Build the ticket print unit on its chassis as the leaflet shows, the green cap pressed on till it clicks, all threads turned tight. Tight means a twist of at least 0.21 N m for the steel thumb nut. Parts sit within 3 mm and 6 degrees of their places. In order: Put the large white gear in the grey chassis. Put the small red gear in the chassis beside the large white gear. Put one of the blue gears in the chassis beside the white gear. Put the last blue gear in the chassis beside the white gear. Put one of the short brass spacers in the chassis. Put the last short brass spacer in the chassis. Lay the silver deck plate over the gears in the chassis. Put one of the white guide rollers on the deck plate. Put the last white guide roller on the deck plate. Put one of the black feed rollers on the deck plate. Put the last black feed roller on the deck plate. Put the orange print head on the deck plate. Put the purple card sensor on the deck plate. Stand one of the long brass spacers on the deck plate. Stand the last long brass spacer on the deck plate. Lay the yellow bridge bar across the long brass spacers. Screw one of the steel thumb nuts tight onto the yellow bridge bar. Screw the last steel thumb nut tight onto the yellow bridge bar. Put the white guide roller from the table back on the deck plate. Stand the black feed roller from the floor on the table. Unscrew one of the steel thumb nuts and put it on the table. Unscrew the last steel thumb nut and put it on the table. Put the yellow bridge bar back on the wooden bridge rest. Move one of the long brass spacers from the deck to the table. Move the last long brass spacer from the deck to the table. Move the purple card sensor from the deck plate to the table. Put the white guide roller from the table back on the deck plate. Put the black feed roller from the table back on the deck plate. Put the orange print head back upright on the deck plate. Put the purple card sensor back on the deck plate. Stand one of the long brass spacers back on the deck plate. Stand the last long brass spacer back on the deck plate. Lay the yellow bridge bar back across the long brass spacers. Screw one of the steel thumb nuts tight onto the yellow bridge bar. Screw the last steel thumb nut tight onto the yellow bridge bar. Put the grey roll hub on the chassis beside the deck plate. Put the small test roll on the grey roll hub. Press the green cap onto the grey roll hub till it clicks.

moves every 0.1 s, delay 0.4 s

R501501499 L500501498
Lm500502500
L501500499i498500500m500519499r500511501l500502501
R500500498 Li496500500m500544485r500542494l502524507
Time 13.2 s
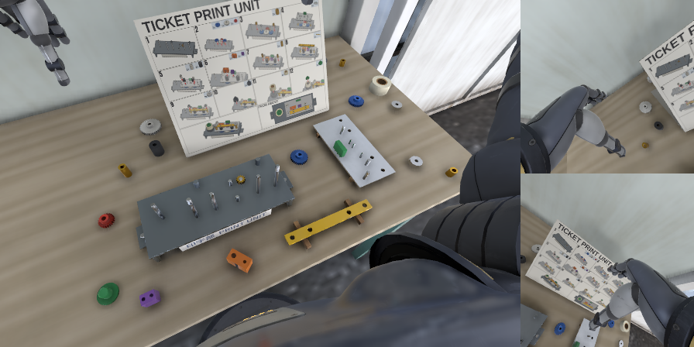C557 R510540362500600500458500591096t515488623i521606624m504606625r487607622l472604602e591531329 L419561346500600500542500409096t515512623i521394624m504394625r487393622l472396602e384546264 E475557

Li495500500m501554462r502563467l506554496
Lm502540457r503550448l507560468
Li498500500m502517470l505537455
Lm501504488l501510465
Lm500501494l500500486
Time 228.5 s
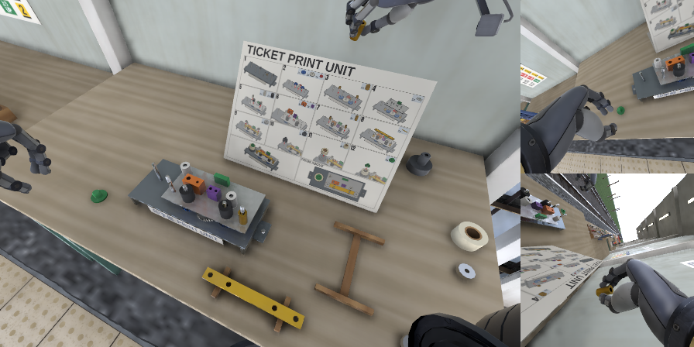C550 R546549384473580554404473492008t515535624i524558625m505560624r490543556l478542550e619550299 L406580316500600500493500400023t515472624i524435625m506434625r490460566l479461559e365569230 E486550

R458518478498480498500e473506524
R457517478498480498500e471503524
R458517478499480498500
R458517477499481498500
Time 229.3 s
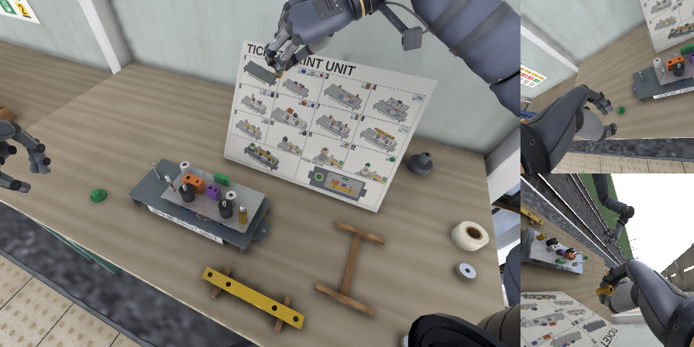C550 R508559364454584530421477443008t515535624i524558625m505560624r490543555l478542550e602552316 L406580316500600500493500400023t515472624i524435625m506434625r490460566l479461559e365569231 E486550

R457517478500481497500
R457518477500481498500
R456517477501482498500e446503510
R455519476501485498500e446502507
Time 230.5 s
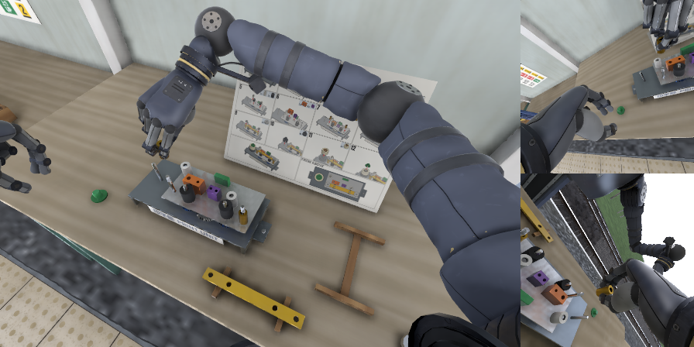C550 R454585336454589496472481406008t515535624i524558625m505560624r490543555l478542550e551561330 L406581316500600500493500400023t515472624i524435625m506434625r490460566l479461559e366569230 E486550

R501500499t502515494m500496498
hold
hold
hold
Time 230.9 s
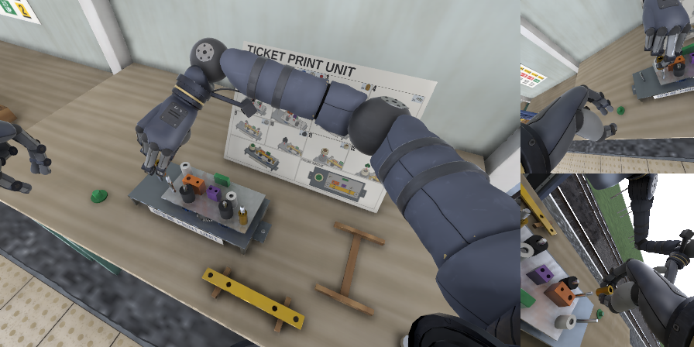C550 R451595334453588496472481406009t516535624i523558625m507559624r490543555l478542550e549566329 L406581316500600500493500400023t515472624i524435625m506434625r490460566l478461559e365569230 E486550

L499501498
R502500498
hold
hold
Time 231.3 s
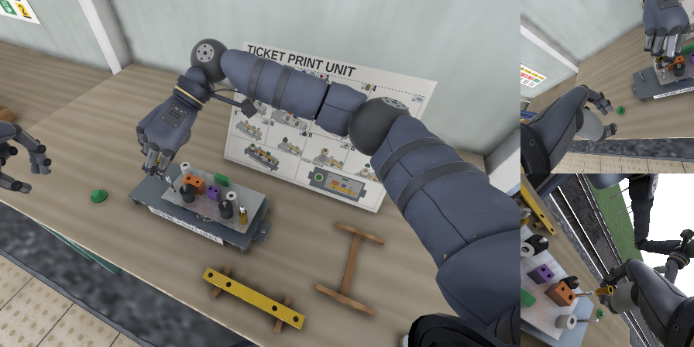C550 R451595334453588496472481406009t516535624i523558625m507560624r490543555l478542550e549566329 L406581316500600500493500400023t515472624i524435625m506434625r490460566l478461559e365569230 E486550

hold
R501501499500501497500
R500502499500502494500
R500501499500503490500
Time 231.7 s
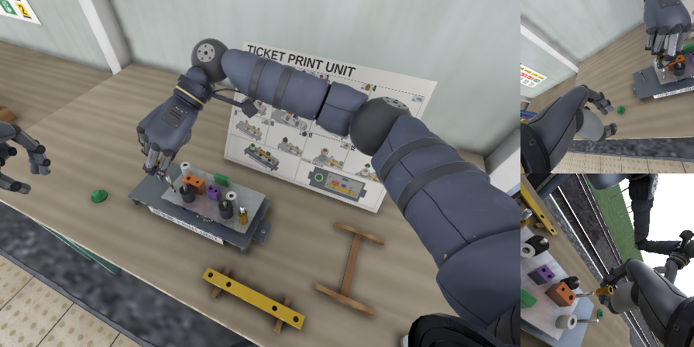C550 R451594334453588496472481406009t516535624i523558625m507560624r490543555l478542550e549566329 L405581316500600500493500400023t515472624i524435625m506434625r490460566l479461559e365569230 E486550

R500502499500503489500
R500502499500503490500
R500501499500502493500
hold
Rt501515495m500496499
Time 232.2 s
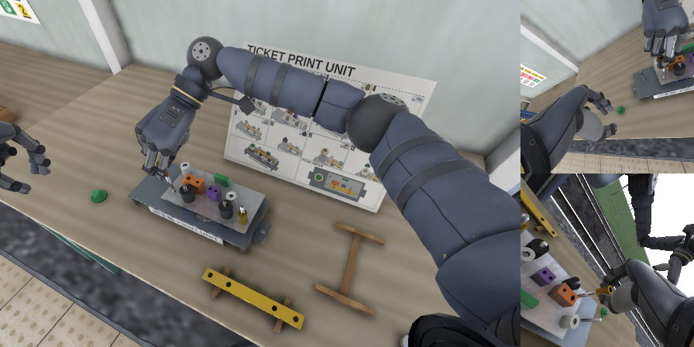C550 R451595334461592497468483407009t516535624i523558625m507560624r490543555l478542550e547564329 L405581316500600500493500400023t515472624i524435625m506434625r490460566l478461559e365569230 E486550

hold
hold
R502504498500501500500
R502507498499501500500
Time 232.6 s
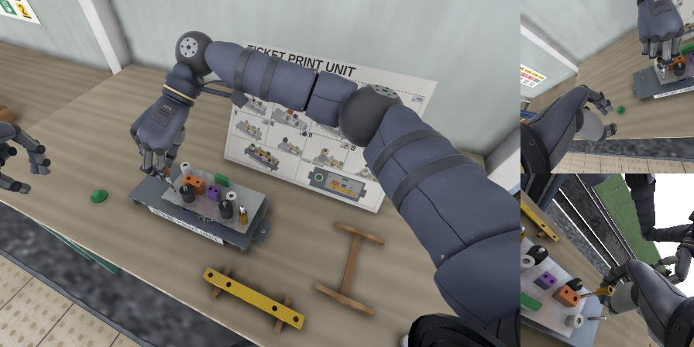C550 R452596335470595498464487408009t516535624i523558625m507560624r490543555l478542550e544561329 L405581316500600500493500400023t515472624i524435625m506434625r490460566l478461559e365569230 E486550

R501508499
R500508499e495502499
R501514498e496505499
R501520498e496510498
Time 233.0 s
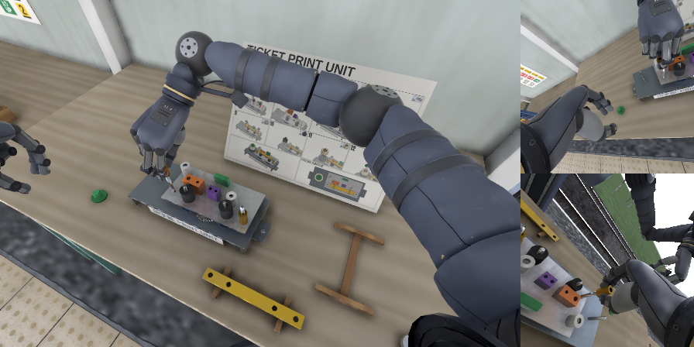C550 R452596335470595498464487408009t515535624i523558625m507560625r490543555l478542550e544562329 L405581316500600500493500400023t515472624i524435625m506434625r490460566l479461559e365569230 E486550

R501524498t503515495m500494497e495513497
R501524499e495512497
R501519499
R501513498
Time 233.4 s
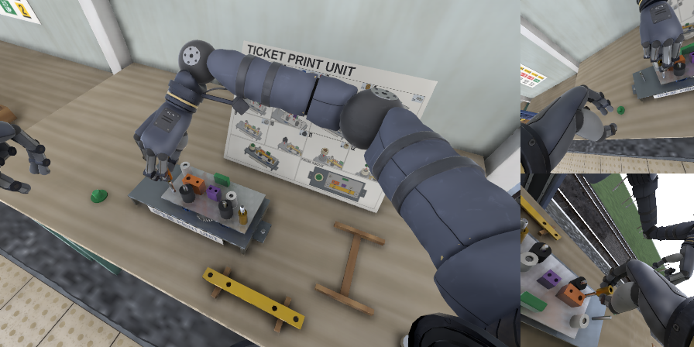C550 R452599335470595497463486408009t514535624i523558625m507560625r490543555l478542550e545563329 L405581316500600500493500400023t515472624i524435625m506434625r490460566l478461559e365569230 E486550

R501506498
hold
R501501499
hold
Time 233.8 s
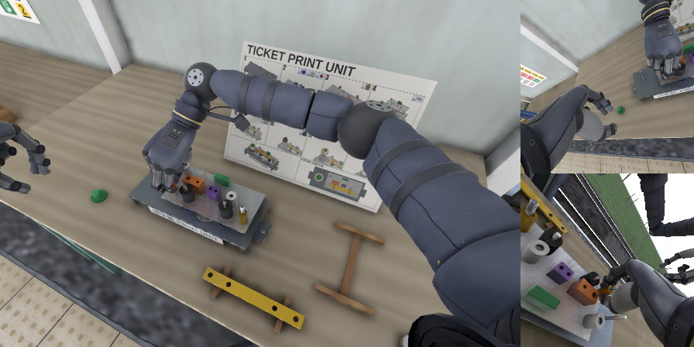C550 R452609335470595497463486408009t515535624i523558625m507560625r490543555l478542550e545568328 L405581316500600500493500400023t515472624i524435625m506434625r490460566l478461559e365569230 E486550

Rt502512497i499493498m499496499
Rt501504499i500497499m500499499
R501500499t500499500i500501500m500501500
Rt500498500i499502500m501502500
Rt500497500i499503500m500503500
Rt500496500i500504500m500504500
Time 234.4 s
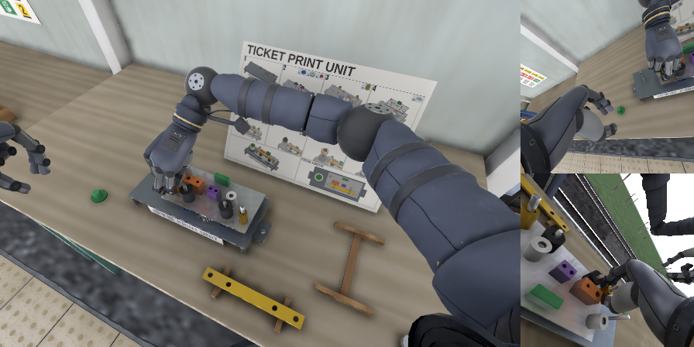C550 R452611335470595497463486408009t515535624i523558625m507560625r490543555l478542550e545569328 L405581316500600500493500400023t515472624i524435625m506434625r490460566l478461559e365569230 E486550

hold
R500500498i500503500m500501500r500499502l500499501
Rt501498500i500502500r500498504l500498505
Ri500502500r500498507l500499504
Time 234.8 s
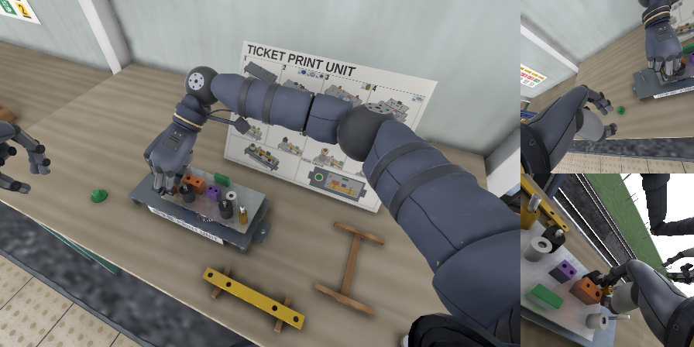C550 R452611335470595497463486408014t514532624i523561625m507563625r490543555l478542550e545568328 L405581316500600500493500400023t515472624i524435625m506434625r490460566l478461559e365569230 E486550

Rm500501500l501498504
R501495499t500491500i500509500m500509500l501499504
R501486499t500489500i500511500m500511500r500500502l501499504
R502472499r500500502l500501503
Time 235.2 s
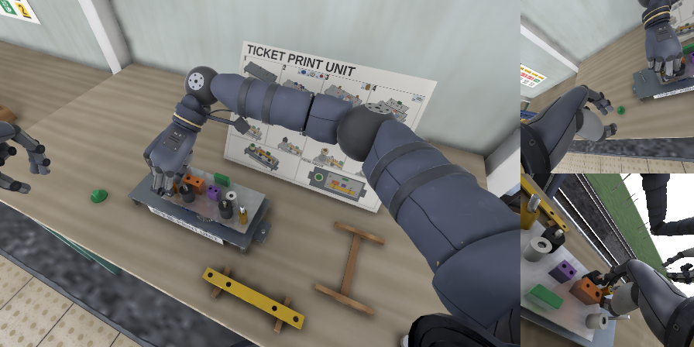C550 R452611335470595497463486408021t515529624i523564625m507565625r490542558l478540552e544568328 L405581316500600500493500400023t515472624i524435625m506434625r490460566l479461559e365569230 E486550

R505460499500502500500t500495500r500500502l500500502e501479504
R512453501500505499500r500500502l500500501
R522454504500510498500
R529461506500515497500
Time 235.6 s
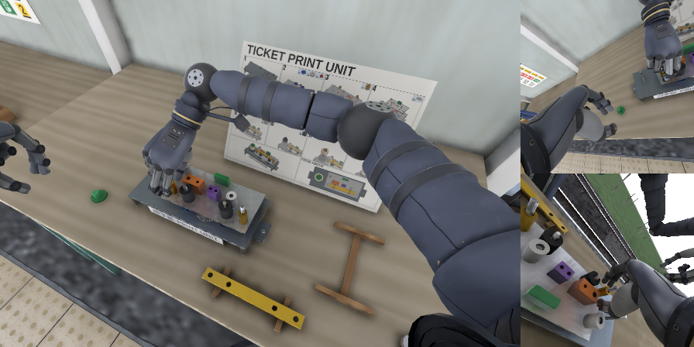C550 R452608335470595497463486408036t515522624i523572625m507573625r490541563l479539558e545567328 L405581316500600500493500400023t515472624i524435625m506434625r490460566l478461559e365569230 E486550

R532471507500517496500
R534479508499518495500e535485498
R534483508499518495500e534485496
R535484508499518496500e535488494
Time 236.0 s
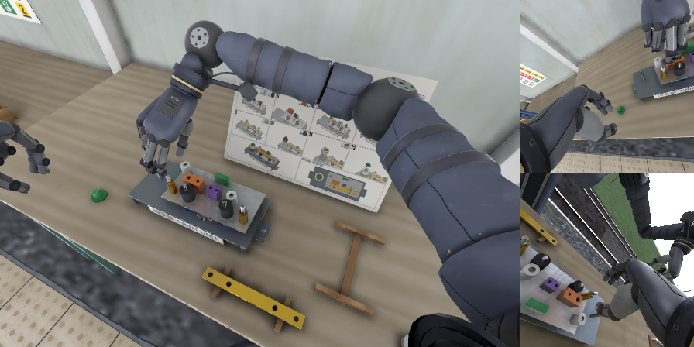C550 R457589336472596499456486411045t515517624i523576625m507576625r490541566l479539560e551558330 L405580316500600500493500400023t515472624i524435625m506434625r490460566l478461559e365569230 E486550

R536486509499518496500e532491493
R536485509498518496500e529490492
R536485509498518496500e529490490
R536486509498518496500e528492489
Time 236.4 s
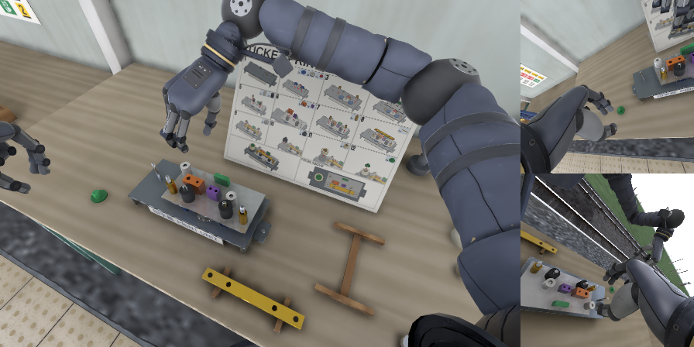C550 R471579340479598505433490426045t515517624i523576625m507576625r490541566l479539560e567550330 L405580316500600500493500400023t515472624i524435625m506434625r490460566l478461559e365569230 E486550

R536486509498518496500e524490489
R536486509497518496500
R536485509497518497500
R536485509497518497500
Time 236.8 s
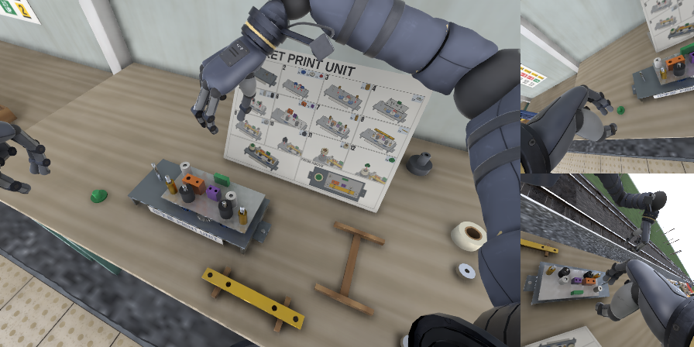C550 R487572345486599508416492447045t515517624i523576625m507576625r490541566l479539560e583546325 L405581316500600500493500400023t515472624i524435625m506434625r490460566l478461559e365569230 E486550

R536486510497518497500
R537486510496517497500
R539484511496517498500e515492488
R542485511497516498500
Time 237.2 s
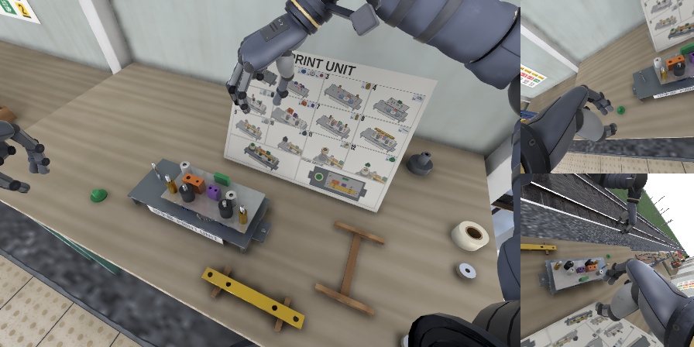C550 R500567349493599507405495469045t515517624i523576625m507576625r490541566l479539560e595541319 L405580316500600500493500400023t515472624i524435625m506434625r490460566l478461559e365569230 E486550

R544487511498512498500
R538494509498507499500
R525503506
R512507503
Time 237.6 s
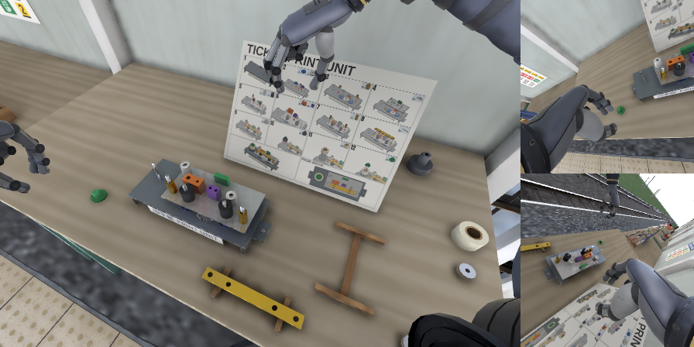C550 R518559354498600502400498498045t515517624i523576625m507576625r490541566l479539560e605539312 L405580316500600500493500400023t515472624i524435625m506434625r490460566l479461559e365569230 E486550

R504504500
hold
R499501498
hold
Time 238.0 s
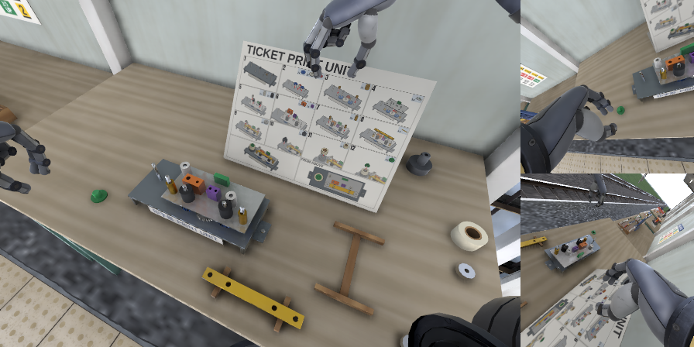C550 R533556358499600500401499510045t515517624i523576625m507576625r490541566l479539560e611540307 L405581316500600500493500400023t515472624i524435625m506434625r490460566l478461559e365569230 E486550

R500501499
hold
R500501499
hold
